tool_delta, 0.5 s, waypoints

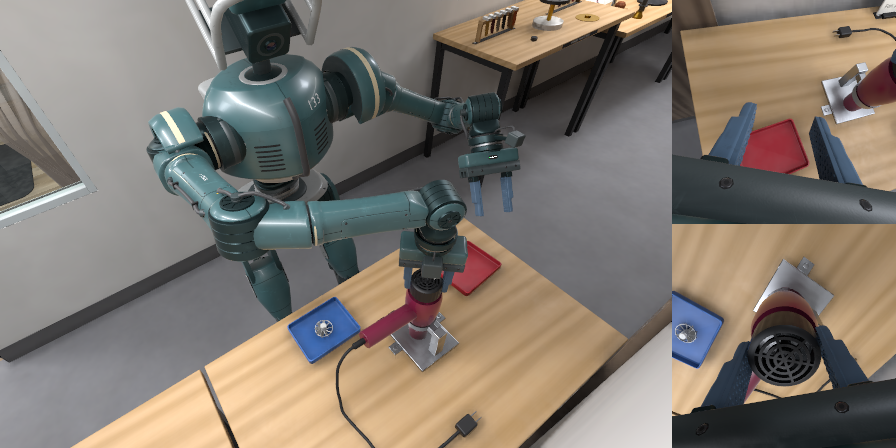R 130 615 422, -1 100 1, 98 1 -17, 59. L 294 577 577, 9 75 -66, -99 0 -14, 52. Base. Camera 812, -5 72 69, 100 7 0

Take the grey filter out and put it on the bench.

R498502498499500375490 L500500500 B501499500
